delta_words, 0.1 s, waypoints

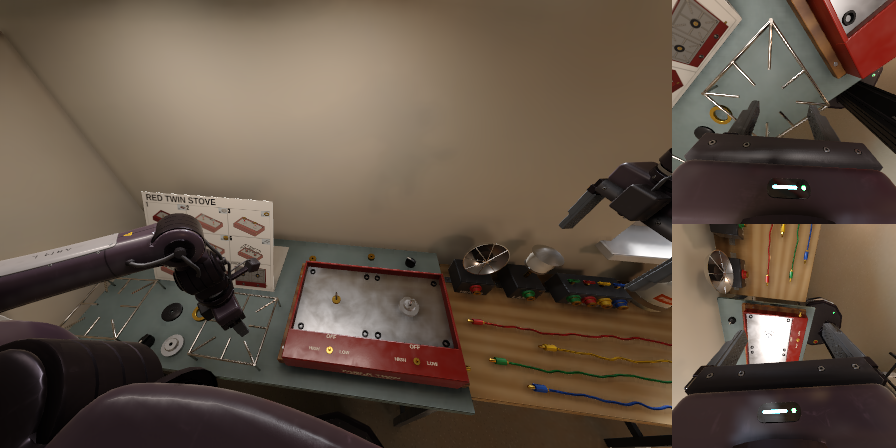R 411 277 224, 0 100 0, 8 0 -100, 110. L -246 567 239, 2 100 1, 62 -1 -79, 69. Base. Camera 694, 0 70 71, 100 0 0

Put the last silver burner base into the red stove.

R right 0 tipaway 0 L left 95 near 16 ccw 1 tipleft 1 B501499500
